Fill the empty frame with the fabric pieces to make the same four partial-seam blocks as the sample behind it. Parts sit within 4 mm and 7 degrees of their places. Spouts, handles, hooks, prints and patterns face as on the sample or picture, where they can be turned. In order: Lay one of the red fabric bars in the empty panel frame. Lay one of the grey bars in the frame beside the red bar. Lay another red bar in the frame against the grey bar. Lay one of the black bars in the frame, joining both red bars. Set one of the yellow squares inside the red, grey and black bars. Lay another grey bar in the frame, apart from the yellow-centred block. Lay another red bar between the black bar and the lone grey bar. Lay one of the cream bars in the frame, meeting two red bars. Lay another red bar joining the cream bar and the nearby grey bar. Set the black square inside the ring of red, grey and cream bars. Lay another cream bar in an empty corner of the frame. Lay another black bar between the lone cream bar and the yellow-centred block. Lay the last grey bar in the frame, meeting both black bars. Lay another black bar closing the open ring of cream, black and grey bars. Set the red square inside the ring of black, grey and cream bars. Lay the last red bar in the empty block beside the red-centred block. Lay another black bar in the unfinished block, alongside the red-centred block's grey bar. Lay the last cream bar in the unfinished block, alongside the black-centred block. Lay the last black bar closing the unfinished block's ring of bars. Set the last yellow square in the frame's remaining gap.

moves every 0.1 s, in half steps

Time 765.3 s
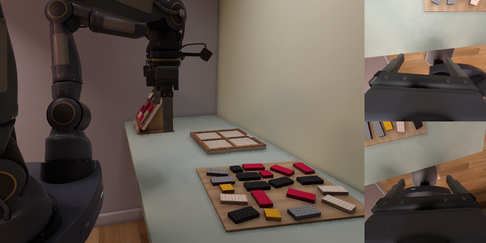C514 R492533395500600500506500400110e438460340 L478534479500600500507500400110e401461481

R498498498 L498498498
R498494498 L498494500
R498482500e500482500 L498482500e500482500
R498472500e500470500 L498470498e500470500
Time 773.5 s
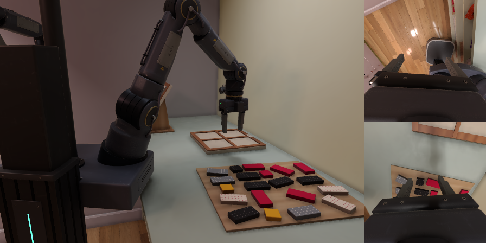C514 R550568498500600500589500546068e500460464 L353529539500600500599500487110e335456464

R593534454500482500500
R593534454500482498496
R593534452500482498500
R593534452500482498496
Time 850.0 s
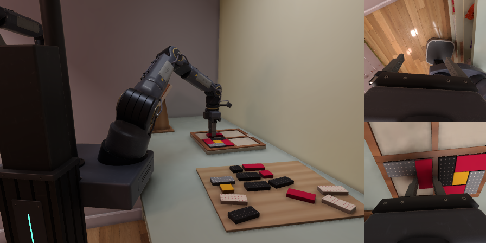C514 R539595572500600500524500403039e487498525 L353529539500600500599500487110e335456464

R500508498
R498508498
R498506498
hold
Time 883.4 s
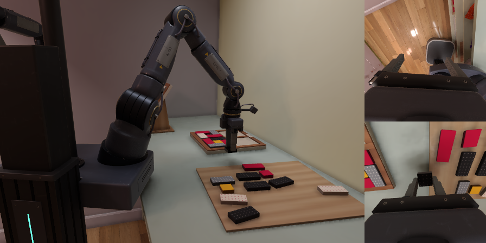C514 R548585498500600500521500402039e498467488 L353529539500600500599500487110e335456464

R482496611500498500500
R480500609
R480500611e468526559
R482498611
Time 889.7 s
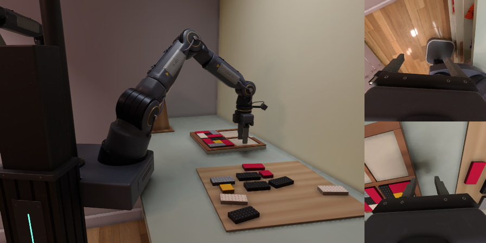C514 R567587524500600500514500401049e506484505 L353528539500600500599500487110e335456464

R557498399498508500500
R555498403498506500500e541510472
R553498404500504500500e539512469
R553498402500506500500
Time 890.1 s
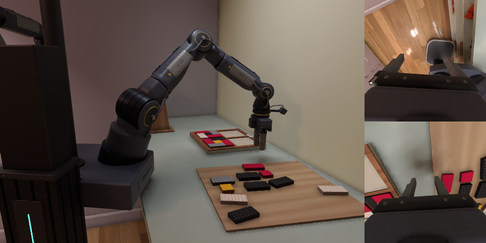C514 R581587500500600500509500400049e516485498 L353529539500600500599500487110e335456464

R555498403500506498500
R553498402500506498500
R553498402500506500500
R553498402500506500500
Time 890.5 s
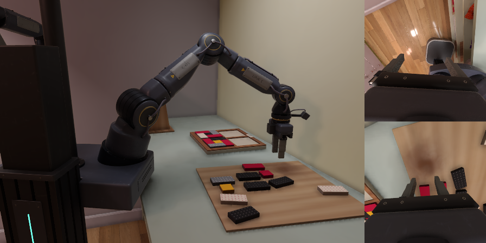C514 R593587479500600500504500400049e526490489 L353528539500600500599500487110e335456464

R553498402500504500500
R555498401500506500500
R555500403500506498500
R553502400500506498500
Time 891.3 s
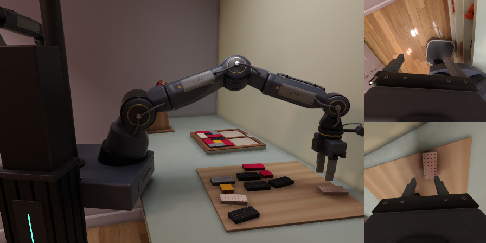C514 R615590440499600500498500400049e544510464 L353528539500600500599500487110e335456464

R512518477
R503508494
hold
R498498500
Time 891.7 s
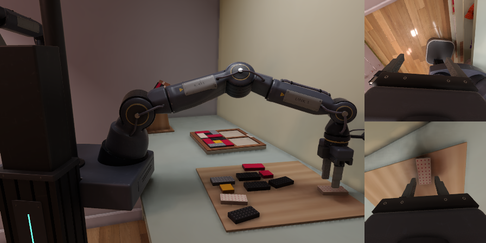C514 R617593437500600500498500400049e546514461 L353528539500600500599500487110e335456464

hold
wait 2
R498498502
hold
hold
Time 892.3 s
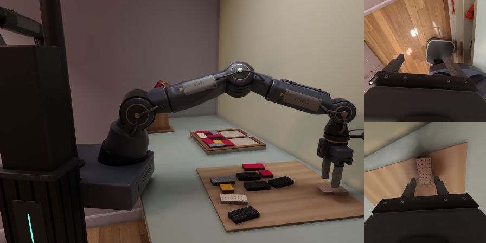C514 R617593437500600500498500400049e545514461 L353528539500600500599500487110e335456464

hold
R498510500
R496520502e503514508
R496524500
R498520500
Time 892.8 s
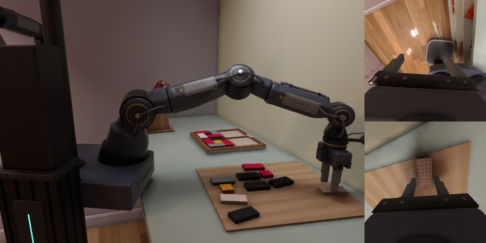C514 R617597438500600500498500400049e546516462 L353528539500600500599500487110e335456464

R498514498
R498506500500500500485
R498502500
R498502500
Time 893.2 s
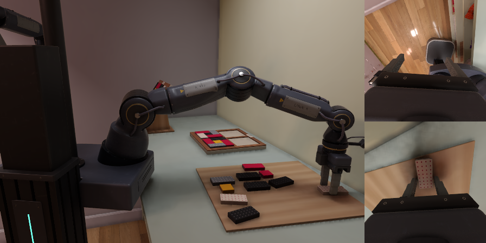C514 R617599438500600500498500400039e546517462 L353528539500600500599500487110e335456464

hold
hold
R498500498500500498493
hold
R498500498500500500504
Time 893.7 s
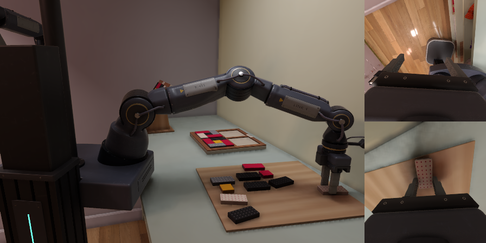C514 R617599438500600500498500400039e546517462 L353528539500600500599500487110e335456464

hold
hold
R498484500
R496464504
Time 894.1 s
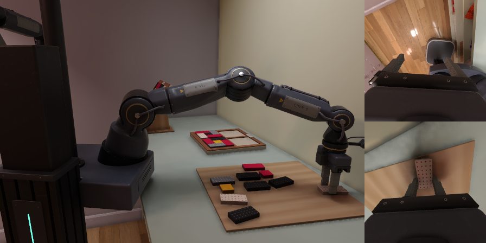C514 R617599437500600500498500400039e546517462 L353528539500600500599500487110e335456464

R490440523
R480434548500498500500
R471446578500494500500
R465466597500492500500
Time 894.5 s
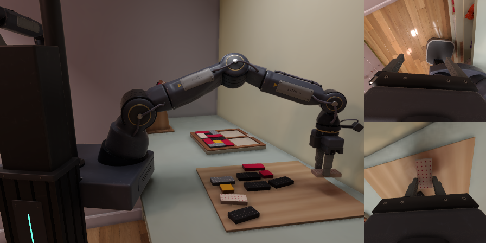C514 R613587448500600500500500400039e541505470 L353528539500600500599500487110e335456464

R463486603500492500500
R463494603500492500500e466470563
R460496607500492500500
R462498607500492500500
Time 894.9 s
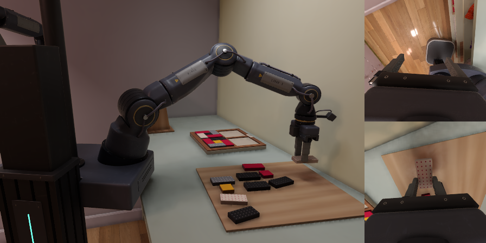C514 R606585470501600500506500400039e534497483 L353528539500600500599500487110e335456464

R460498607500492502500
R463498603500492502500
R460498607502490500500
R460498605502492500500
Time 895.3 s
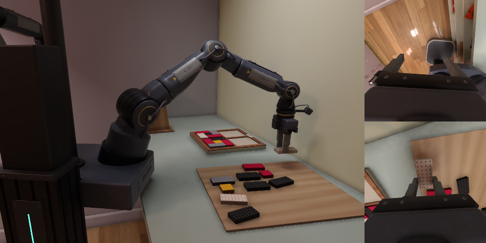C514 R599585490500600499511499401039e526494493 L353528539500600500599500487110e335456464

R462496605502492500500
R462498605500492500500e468506547
R462498607500492500500e467512549
R462500605500492500500
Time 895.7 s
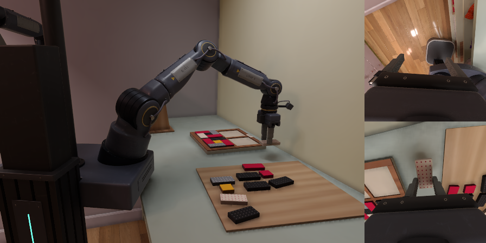C514 R589585517500600500518500402039e519495503 L353528539500600500599500487110e335456464

R463500601500492500500
R460502605502492500500
R465510597502494500500
R470520584500494500500
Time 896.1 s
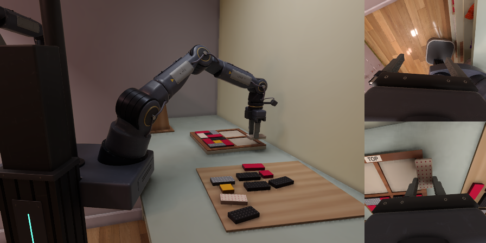C514 R582586539500600500523500403039e515499511 L353529539500600500599500487110e335456464

R481524553
R490520523
R495512506
R498504500
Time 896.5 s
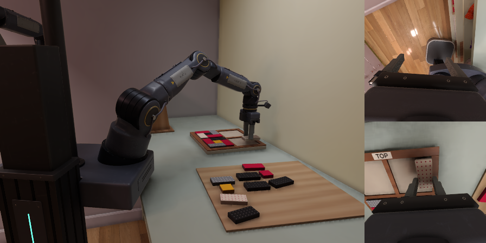C514 R579591547500600500525500403039e514504514 L353528539500600500599500487110e335456464

R498500500
hold
hold
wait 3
R500498496
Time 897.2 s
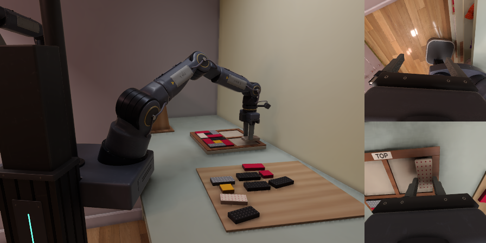C514 R579591547500600500525500403039e514504514 L353528539500600500599500487110e335456464

hold
hold
hold
R498500498
R500504498
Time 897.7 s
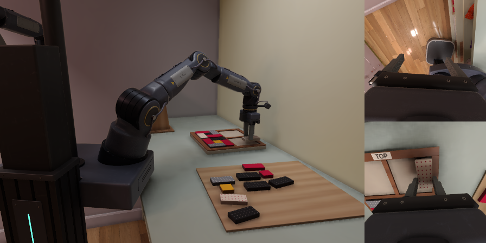C514 R579591546500600500525500403039e514504514 L353528539500600500599500487110e335456464

R500508500500502500500
R500508500
R498508498
R498508498
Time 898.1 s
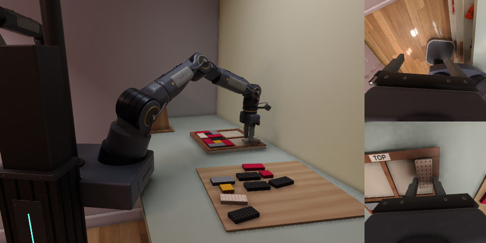C514 R580593547500600500524500403039e514505514 L353528539500600500599500487110e335456464

R498508498
R498508498
R498508500
R498508500
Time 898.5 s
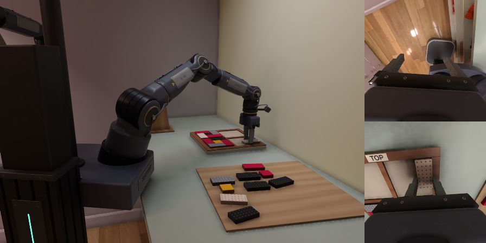C514 R579596546500600500524500403039e515507514 L353528539500600500599500487110e335456464

R498504498
R498500498
hold
hold
R500498498500500500510
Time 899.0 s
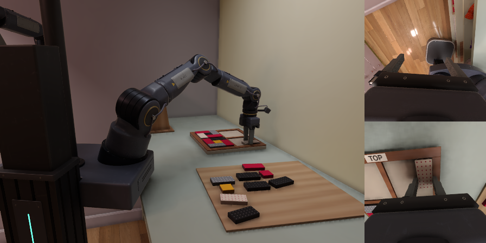C514 R579596547500600500524500403039e515507514 L353528539500600500599500487110e335456464

R500498498500500500505
hold
hold
hold
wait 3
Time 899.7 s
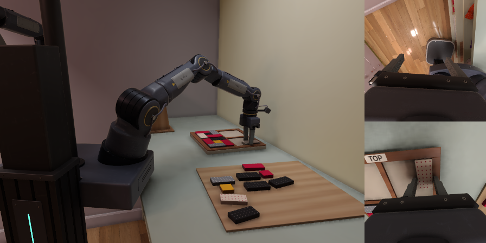C514 R580597546500600500524500403044e515507514 L353528539500600500599500487110e335456464

R498484498
R497470492500500498505
R489460465
R482460436500498500500e478438482
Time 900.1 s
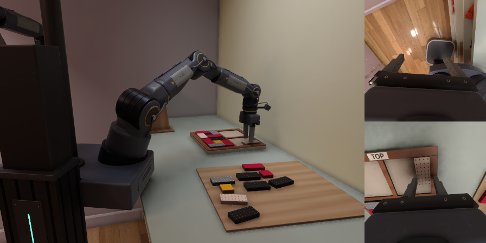C514 R579593545501600500524500403044e513502513 L353528539500600500599500487110e335456464

R478468412e478432474
R475482399500496500500e483434466
R473492395500496500500e488440461
R472496393500496500500e492448457
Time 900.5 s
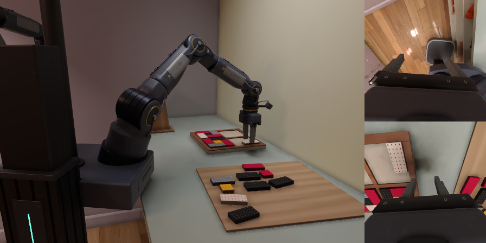C514 R574587524501600500526500403049e509487506 L353529539500600500599500487110e335456464

R473498395500496500500
R473498395500496500500
R473498395498496500500
R473498395498496502500
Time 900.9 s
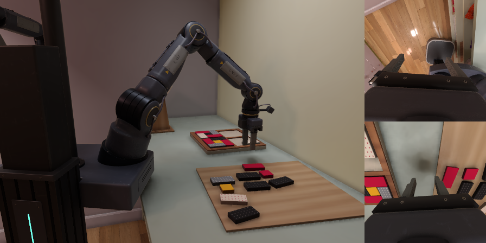C514 R568587501501600500529500404049e509477495 L353528539500600500599500487110e335456464

R475498397500496502500
R475498395500496500500
R473498397498496500500e502476454
R473498397498496500500e502480456
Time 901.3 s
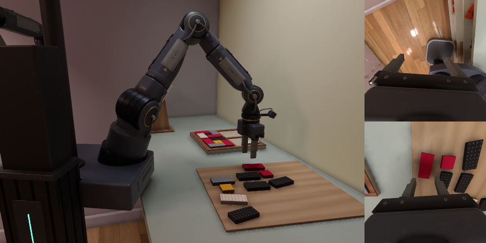C514 R563587479500600500532500405049e510471484 L353528539500600500599500487110e335456464

R475498397500496500500e504482452
R475498397
R474500393500496500500
R473500395
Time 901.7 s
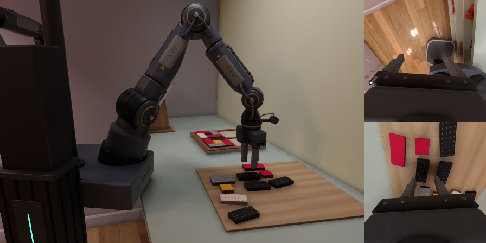C514 R558587460500600500534500406049e511468473 L353528539500600500599500487110e335456464

R473498395498496500500
R473498397498496500500
R473500397500496500500
R473500395500496500500
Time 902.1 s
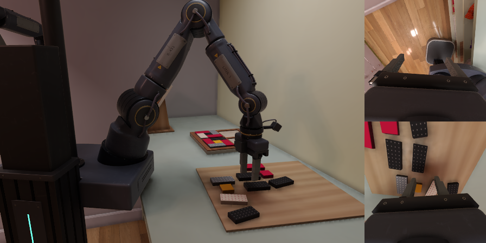C514 R552587435501600500538500407049e513467463 L353528539500600500599500487110e335456464

R473502397500496500500
R475504397500496500500
R478514408
R481522424
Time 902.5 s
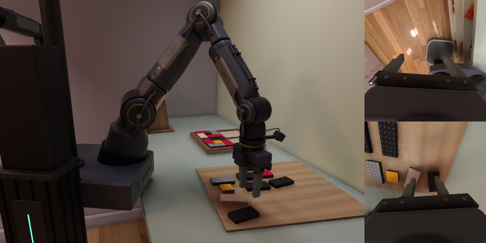C514 R547588416501600501540500408049e519471455 L353528539500600500599500487110e335456464

R486522451
R492520475
R497512492
hold
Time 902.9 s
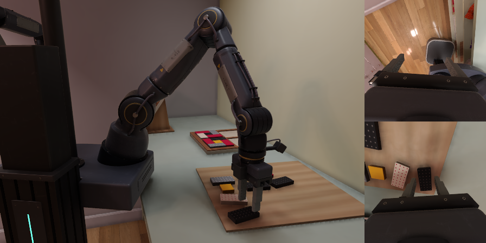C514 R545593406500600501540500408049e523475452 L353528539500600500599500487110e335456464

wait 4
R500500502
hold
hold
hold
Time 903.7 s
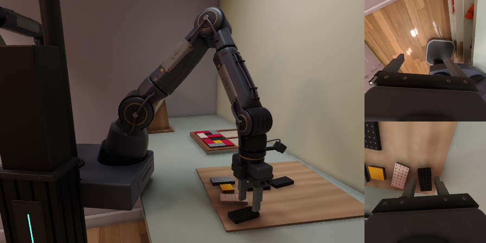C514 R545593407500600500540500408049e523475452 L353528539500600500599500487110e335456464

R498510502e510510505
R496522502500498500500
R498526502
R498520500
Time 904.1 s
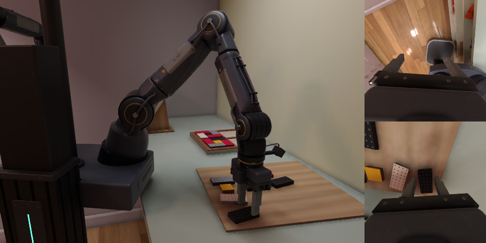C514 R545596407500600500541500409049e526477452 L353528539500600500599500487110e335456464

R500512500
R500508500500500500485
hold
R498502500
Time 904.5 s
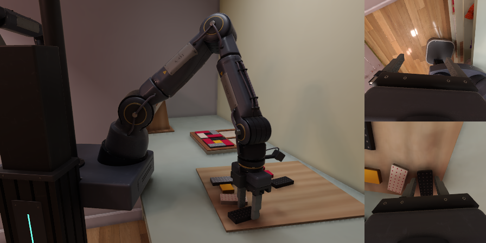C514 R545599407500600500541500409049e527479451 L353528539500600500599500487110e335456464

hold
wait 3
R500498500500500500493
hold
R498500500500500500504
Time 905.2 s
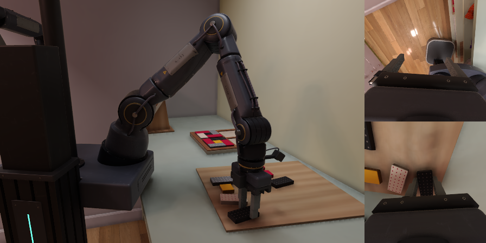C514 R545599407500600500541500409039e527479452 L353528539500600500599500487110e335456464

R498500500
hold
R500496498
R500484498
R500468504
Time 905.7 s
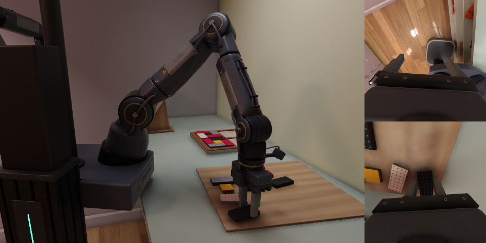C514 R545597407500600500541500409039e526478452 L353528539500600500599500487110e335456464

R502448524500496500500
R506436549500492500500
R509448577500482500500
R511470595500474500500
